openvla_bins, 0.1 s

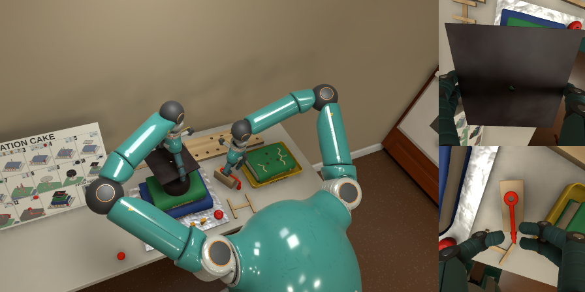R 50 96 1294, -11 64 76, 61 -57 56, 18, tips 0 -18 130, 12 17 131, -12 17 130. L -167 54 1139, -12 65 75, 56 67 -49, 126, tips 0 80 142, 12 -79 143, -12 -79 143. Base. Camera 1133, 11 -64 -76

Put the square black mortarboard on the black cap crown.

128 128 128 128 128 128 37 128 128 128 128 128 128 128 128 128 133 132 125 127 133 134 255 128 128 128 128 128 128 128 128 128 128 128 128
